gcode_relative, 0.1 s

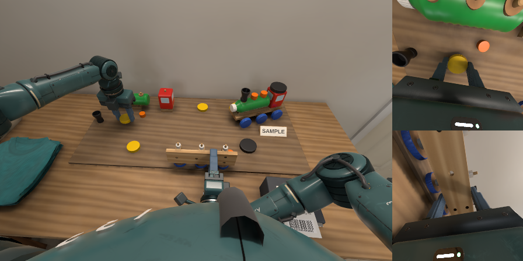R 403 16 61, 99 11 1, -1 0 100, 59. L 545 371 41, 2 0 -100, 3 -100 1, 43. Base. Head 10 49. Camera 106 14 528, 65 12 -75, 18 -98 0

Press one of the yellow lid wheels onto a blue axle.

T1 G91 G1 X0.0 Y0.0 Z0.0 A0.0 B0.0 C0.0 S49.4
T2 G91 G1 X-7.5 Y-19.6 Z7.4 A-0.1 B0.5 C1.7 S33.5
